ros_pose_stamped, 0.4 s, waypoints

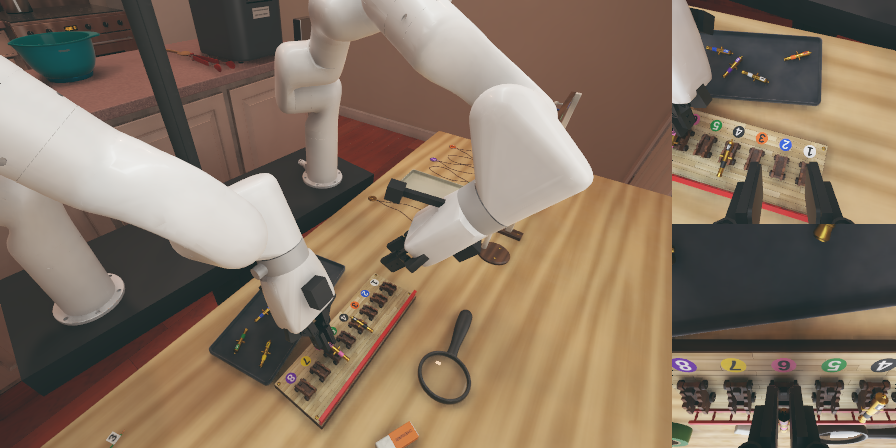R 485 -76 54, 43 5 -90, -12 99 0, 8. L 512 84 152, -57 -23 -79, -37 93 0, 30. Camera 706 -270 545, -53 55 -65, 71 70 1
right_pose: {position: {x: 0.4848, y: -0.0761, z: 0.0544}, orientation: {x: -0.058, y: 0.973, z: 0.014, w: 0.221}}
right_gripper: {position: 0.0077}
left_pose: {position: {x: 0.5121, y: 0.0839, z: 0.1518}, orientation: {x: 0.180, y: -0.929, z: 0.062, w: 0.318}}
left_gripper: {position: 0.0300}

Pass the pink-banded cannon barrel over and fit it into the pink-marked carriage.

right_pose: {position: {x: 0.4847, y: -0.0762, z: 0.0502}, orientation: {x: -0.059, y: 0.973, z: 0.011, w: 0.224}}
right_gripper: {position: 0.0001}
left_pose: {position: {x: 0.5121, y: 0.0834, z: 0.1516}, orientation: {x: 0.180, y: -0.929, z: 0.062, w: 0.318}}
